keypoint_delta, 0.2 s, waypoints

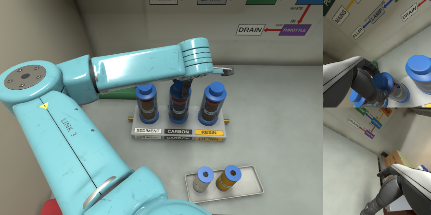R 513 412 138, 0 100 0, 53 0 85, 96, tips 15 -12 123, 21 106 124, 4 106 125. L 49 450 399, 0 100 0, 22 0 -97, 51, tips 15 -14 124, 22 -80 125, 4 -79 125. Base. Camera 671, -2 82 58, 100 2 0

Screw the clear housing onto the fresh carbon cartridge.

R500500500 L501501500532500531466500469t500495500i500505500m500504500 B500500500
